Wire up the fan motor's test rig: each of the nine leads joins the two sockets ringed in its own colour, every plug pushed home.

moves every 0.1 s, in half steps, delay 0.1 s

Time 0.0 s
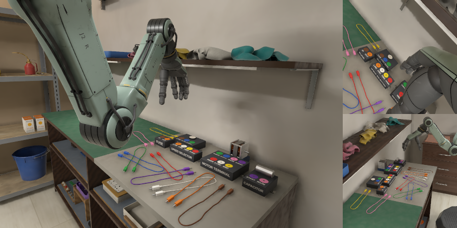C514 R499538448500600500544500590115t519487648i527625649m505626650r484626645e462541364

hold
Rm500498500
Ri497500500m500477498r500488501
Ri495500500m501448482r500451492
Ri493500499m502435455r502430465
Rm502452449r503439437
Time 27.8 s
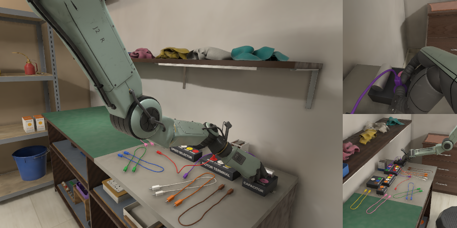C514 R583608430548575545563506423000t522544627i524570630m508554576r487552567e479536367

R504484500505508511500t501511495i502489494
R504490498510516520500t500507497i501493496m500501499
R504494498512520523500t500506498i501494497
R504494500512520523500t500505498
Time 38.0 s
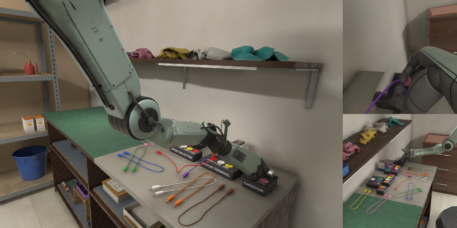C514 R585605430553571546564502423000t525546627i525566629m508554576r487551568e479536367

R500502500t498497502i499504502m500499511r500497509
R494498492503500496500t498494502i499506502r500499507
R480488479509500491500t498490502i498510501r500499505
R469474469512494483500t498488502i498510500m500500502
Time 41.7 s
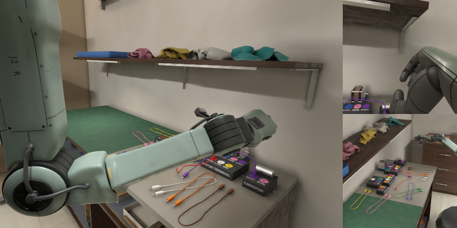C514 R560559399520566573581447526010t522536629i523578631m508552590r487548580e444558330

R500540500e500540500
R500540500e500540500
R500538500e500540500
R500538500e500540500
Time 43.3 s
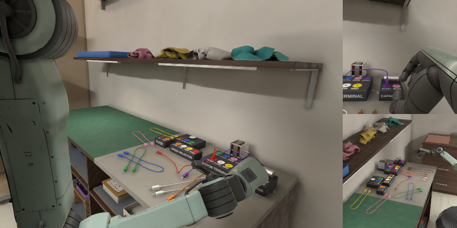C514 R560594399520566573581447526010t522536629i523578631m508552590r487548580e444594330

hold
hold
hold
R497500504499498498500
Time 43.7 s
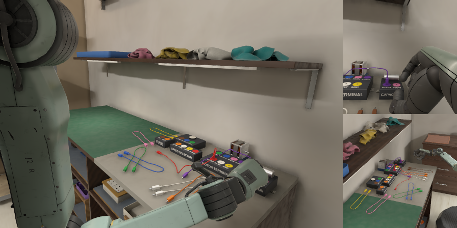C514 R560595399520566573581447526010t522536629i523578631m508552590r487548580e444595330

R484488521496488500500
R469476545491474500500
R456484564484456499500
R448498575479442502500
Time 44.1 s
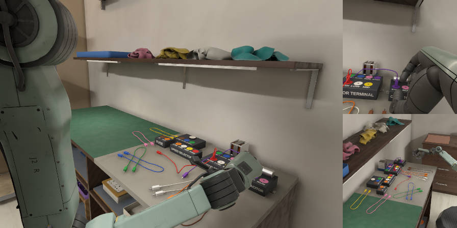C514 R554592406510569572576448540010t522536629i523578631m508552590r487548580e447595331

R451506576477436503500
R455510572476434501500
R455512567476434501500
R456512564477434503500
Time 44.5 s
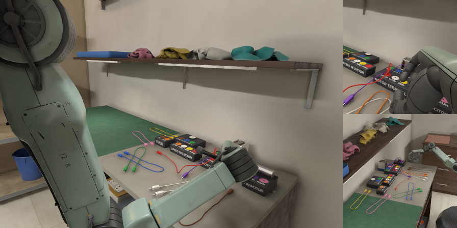C514 R542594421479581555547459578010t522536629i523578631m508552590r487548580e466593337

R458514564477434503500
R459516565476434501500
R457518566476436501500
R454520565477438503500
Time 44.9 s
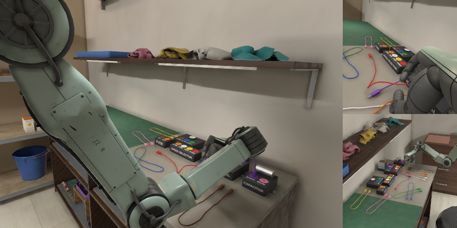C514 R532598434458588523503476597010t522536629i523578631m508552590r487548580e486585351

R456520560479444502500
R458520555482450500500
R458520550484456499500
R461522547487462500500
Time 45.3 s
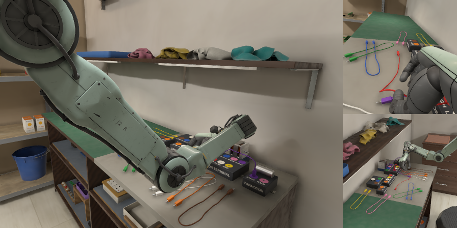C514 R522603446454588490462491592010t522536629i523578631m508552590r487548580e497572370

R463524543488466499500
R464526540490472498500
R465530533493478499500
R469530522496486500500
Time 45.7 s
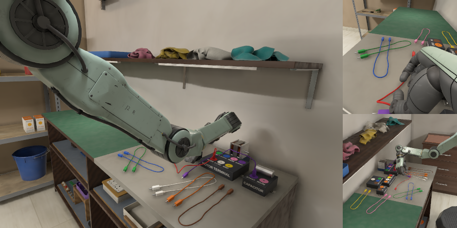C514 R514609454459586471440499580010t522536629i523578631m508552590r487548580e500560386

R483518511497494499500
hold
hold
hold
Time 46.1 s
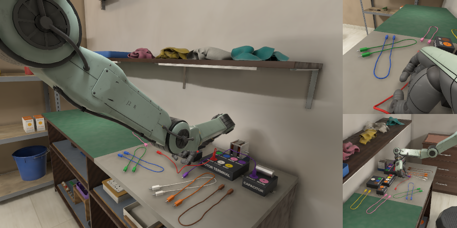C514 R511612456460586467437501577010t522536629i523578631m508552590r487548580e499555391

R496510502504496498500
R493518504506490495500
R496518496506488495500
R502514486508488494500
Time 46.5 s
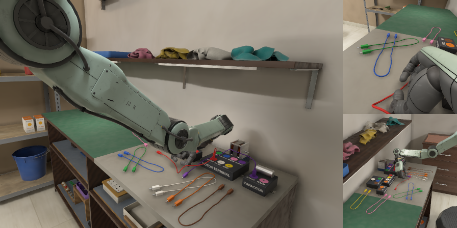C514 R510614456464588468433500574010t522536629i523578631m508552590r487548580e499556391

R509508473509484491500
R516502465509482491500
R520500463505488493500
R524500463503494496500
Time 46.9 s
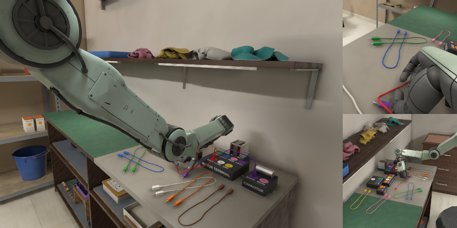C514 R513616450473592470425499566010t522536629i523578631m508552590r487548580e497560388

R522500469
R517498476
R512500483
R508500489
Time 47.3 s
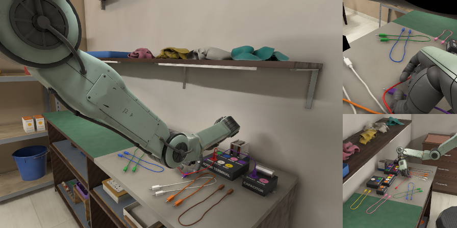C514 R517616444474592471424500565010t522536629i523578631m508552590r487548580e498562384

R504500494
hold
hold
R500500500
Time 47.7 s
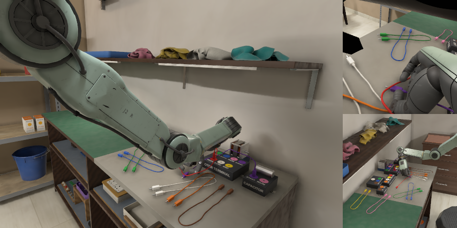C514 R518616443474592470424500565010t522536629i523578631m508552590r487548580e498563383

hold
hold
R513506518506498495500
R525512532511496490500
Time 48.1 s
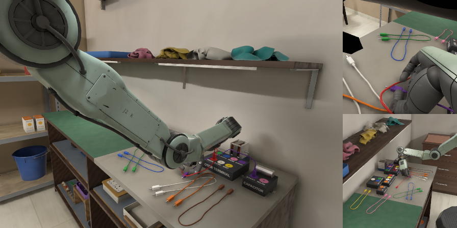C514 R519616443475592471424500565010t522536629i523578631m508552590r487548580e498563383

R521516525
R507520510
R495514494
R487506482
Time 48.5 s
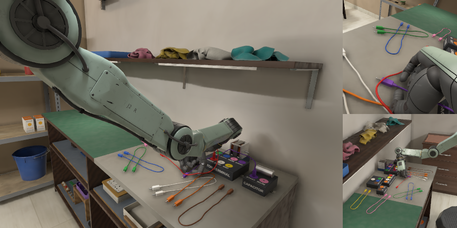C514 R522620447479594474423500563010t522536629i523578631m508552590r487548580e501558387

R482504478502500499500
R482504478i500498500
R488504486i500498499
R496504497t500504498i501494498m500500498r500500498
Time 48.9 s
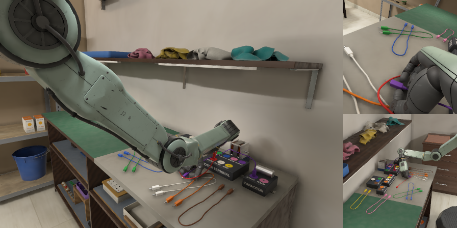C514 R518621443479595475423500563010t522536629i523577631m508552590r487548580e497565382

R500504500t501509496i502491496m500500496r500500496
Rt501510496i502491496
Ri501493497m500500496r500500496
Rt500505499m500500496r500500497
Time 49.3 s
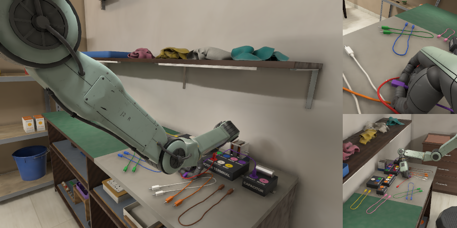C514 R518622443479594475423500563000t523542626i525570628m508552586r487549576e496565381

Rt500505499m500500496r500500497
Rt500506498i501494498m500500496r500501497
Rt501507498i501493498m500500496r500501497
Ri501492498m500500496r500501497
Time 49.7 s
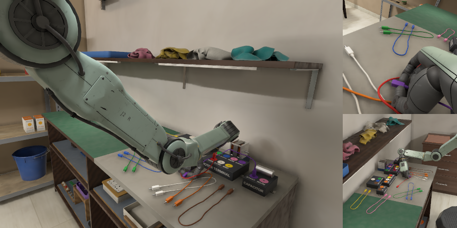C514 R518622443479594475423500563000t523543626i525570629m508552581r487549572e496565381

Rt501507498m500500497r500501497
Rt501508497i502491496m500501498
R500500500501500497500t501510496i502490495m500501498r500501498
R503496505511500490500t501513495i502488494m500502499r500502499
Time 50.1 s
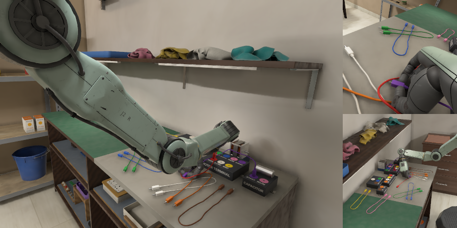C514 R518621443479594475423500563000t523543627i525569630m508553577r487550569e496565381

R507488510521500485500m500501499
R510482511530500479500t502513494i503487493
R510480511534500474500i503486493
R506476508536500473500
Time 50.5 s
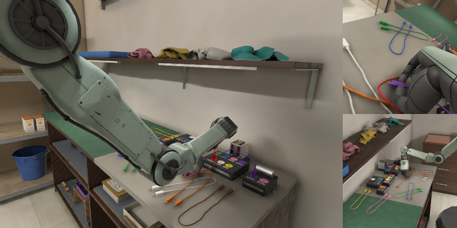C514 R521619446493599492423499563000t522544628i525569630m508554576r487552568e492571376

R503468505536500473500
R502460504532500475500
R501456502527498478500
R501472502516498487500
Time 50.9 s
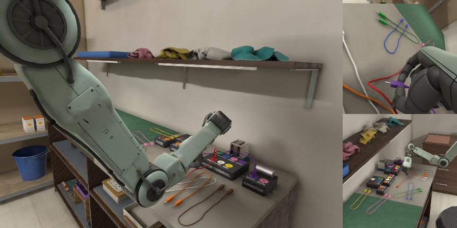C514 R522611448513598518422499563000t522544628i526569631m508554576r487552568e484580367

hold
hold
hold
hold
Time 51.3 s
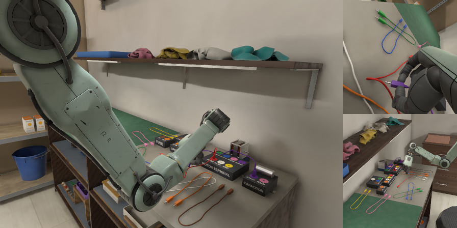C514 R523609448516596522422499563000t522544628i526569631m508554576r487552568e482582365

hold
hold
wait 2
R502462504502502499500
R508424512505506497500
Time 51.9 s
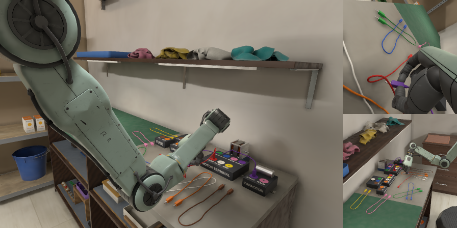C514 R523609448516596522422498563000t522544628i526569631m508554576r487552568e482582365

R524410535510512493500
R540416558515516490500
R560438580518520487500
R578466589521524485500
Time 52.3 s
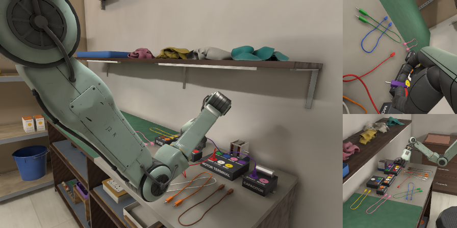C514 R528590456523593528427497569000t522544628i526569631m508554576r487552568e487577371

R594484576525526483500
R608492551527528482500
R619494514528528479500
R623492483528528479500
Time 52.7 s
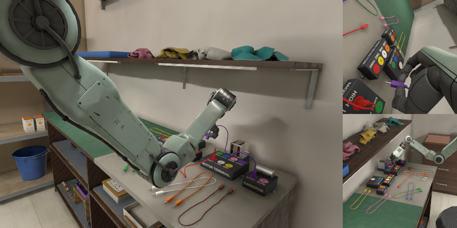C514 R549585473539585536441492581000t522544628i526569631m508554576r487552568e492572375

R620492458529528481500
R610498443526526480500
R593536445522524482500
R573578454520520486500
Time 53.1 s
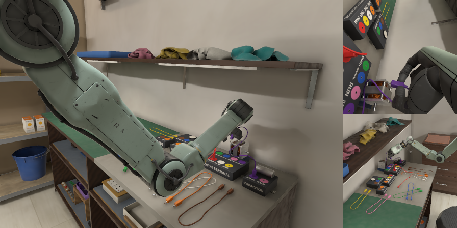C514 R576582466558570542457482588000t522544628i526569631m508554576r487552568e495574368

R542592472513516489500
R515584486507510492500
R502552495
hold
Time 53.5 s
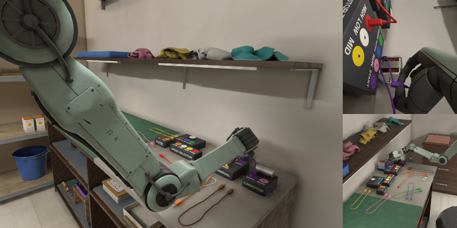C514 R587599460567561542465476591000t522544628i526569631m508554576r487552568e491579361

R499504498500502500500
hold
hold
hold
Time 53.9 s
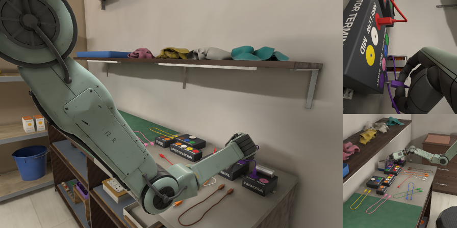C514 R587601459568561541466476591000t522544628i526569631m508554576r487552568e490580361

hold
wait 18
R495498503497500486500
R488498504494500474500
R485502505494500470500
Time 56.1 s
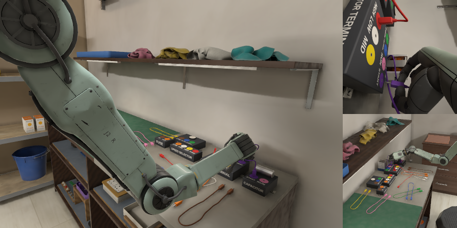C514 R586601459571558541465478591000t522544628i526569631m508554576r487552568e489580360

R486502507494502470500
R493504504496502482500
R496504502
R502506499
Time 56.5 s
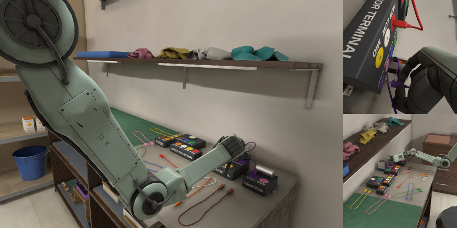C514 R584601460581545538463489592000t522544628i526569631m508554576r487552568e484583359

R500508500
R500508500
R500508500
hold
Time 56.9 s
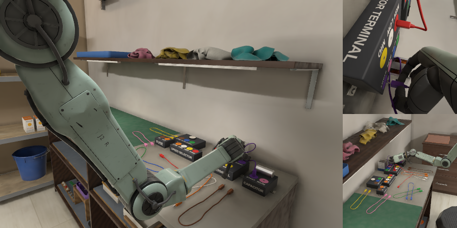C514 R584602460581545538463489592000t522544628i526569631m508554576r487552568e483583359

hold
R499510498502500499500t503516492i502483490
R498518496504500498500t504524486i503476484r500499500
R498522496504500498500t505525485i505476483
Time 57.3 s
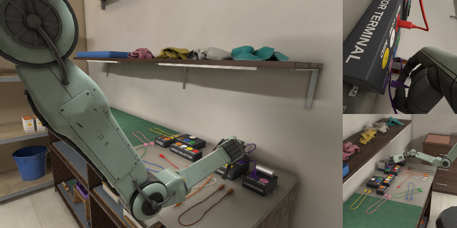C514 R584603460581544538463488592000t521544628i525569631m508554576r487552568e483583359

R498524496
R498526496i506475483
R498532496
R498532496
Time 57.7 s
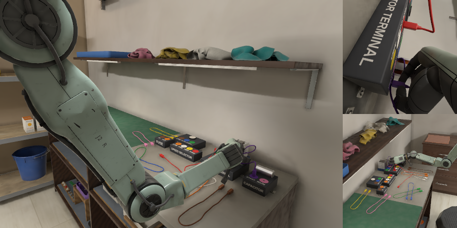C514 R584606460582542539463487592000t520545627i524570631m508554576r487551568e483584358

R497534495
hold
hold
R498530496
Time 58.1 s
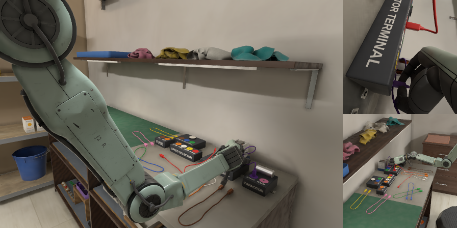C514 R584607460582542539463486592000t518546627i524570631m508554576r487551568e483584358

hold
R498528496
R499514498t506518490i504479487m500499503r500499502
R500502500t505506498i502490495m500499507r500498507
R500500500t504498501i500499499m500497510r500498510
R496496497t503496502i499501500m500499509r500500508
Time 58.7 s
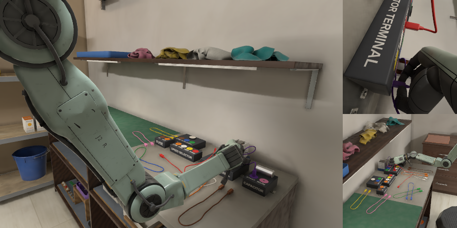C514 R584606460581543539463487592000t519546627i525570631m508553579r487550570e483584358

R478472487507498492500t503493501i499505499m500500507r500499506
R458442479518500487500t502489502i499508499m500500503
R452410475539506494500t501492500i499507498m500501502
R453396483558512504500t499497500i499503500
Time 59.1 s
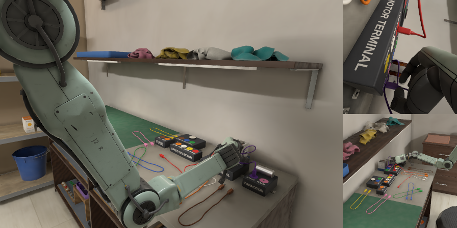C514 R580600457583537541462483591006t523538629i524575630m508552589r487548580e477587355

R451422496558512513500
R446452509550508520500i500498501
R440468514545504522500i500499500
R435480517533506517500
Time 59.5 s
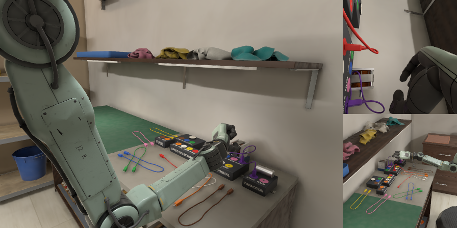C514 R569583456584527547473445579011t522535629i523578631m508552589r487548580e466591348

R431492519521510510500
R430494521514510506500
R427498523513510509500
R415498527514512515500
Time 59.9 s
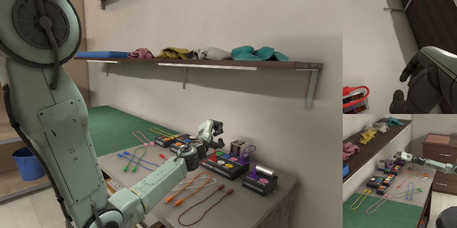C514 R554580460584527547484429569011t522535629i523577631m508552589r487548580e458593345

R404502528514514520500
R416502524514510529500
R439502517520506539500
R453504514522502545500
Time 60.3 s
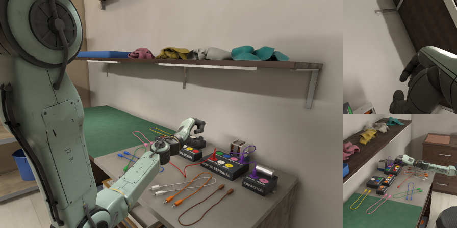C514 R535581466583535543502421561011t522535629i523577630m508552589r487548580e452594343

R453506514520500548500
R450508516517500552500
R448510517513498554500
R446516518509496558500
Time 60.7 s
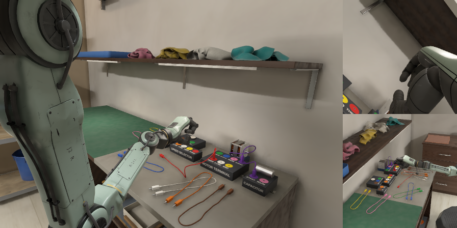C514 R523583469566556549534419548011t522535629i523577630m508552589r487548580e450594344

R446520518506494562500
R445530521500492563500
R446538522494490564500
R448552526488488564500
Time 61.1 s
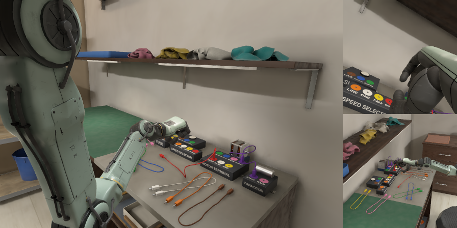C514 R510589474533577554565440546011t522535629i523577630m508552589r487548580e451593348

R453570526480486568500
R463580525477486561500
R479580520477490547500
R490562512480494532500
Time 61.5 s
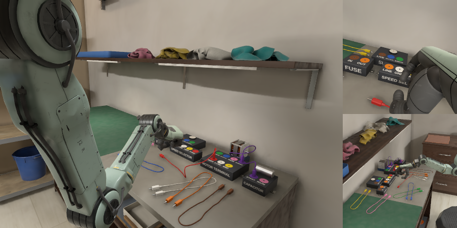C514 R497604479487589544579483558011t522535629i523577631m508553589r487548580e455591358

R497530504489496514500
hold
hold
hold
